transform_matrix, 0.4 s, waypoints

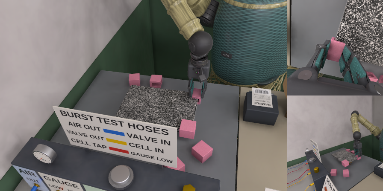R 519 74 111, 0 0 -100, 53 -85 0, 35. Base. Camera 1156 547 806, -44 -60 -67, -75 66 -9
matrix: 0.848 0.529 -0.004 0.519 0.529 -0.848 0.001 0.074 -0.003 -0.003 -1.000 0.111; gripper: 0.035
base: 0.000 0.000 0.000

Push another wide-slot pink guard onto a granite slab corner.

matrix: 0.845 0.535 -0.001 0.528 0.535 -0.845 -0.001 0.070 -0.002 0.001 -1.000 0.109; gripper: 0.058
